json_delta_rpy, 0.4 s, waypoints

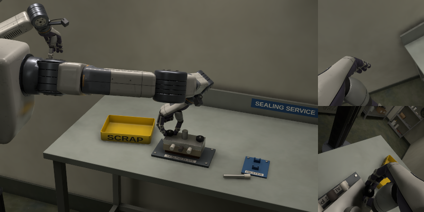R 348 -543 84, 0 1 -100, -17 99 1, 21, tips 16 27 124, 23 64 126, 6 62 125, -10 41 57, -21 41 52. L 625 -9 251, 0 0 -100, -100 0 0, 96, tips 15 12 123, 21 -106 124, 4 -106 125, -13 -107 122, -28 -104 102. Base. Camera -1049 -684 888, 89 12 -45, 14 -99 3

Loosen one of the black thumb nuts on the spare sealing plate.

{"right": {"position": {"x": 0.5, "y": -1.4, "z": 0.0}, "rotation": {"roll": -0.3, "pitch": -0.1, "yaw": 9.9}, "grip": 0.09, "thumb": {"thumb_x": 0.0, "thumb_y": -1.0, "thumb_z": 0.0}, "index": {"index_x": 0.0, "index_y": 1.2, "index_z": 0.0}, "middle": {"middle_x": 0.1, "middle_y": 1.1, "middle_z": 0.1}, "ring": {"ring_x": 0.8, "ring_y": 0.1, "ring_z": -0.1}, "little": {"little_x": 0.7, "little_y": -0.6, "little_z": 0.6}}, "left": {"position": {"x": -0.3, "y": -0.3, "z": 0.1}}, "base": {"forward": 0.0, "left": -0.1, "turn_left": 0.0}}
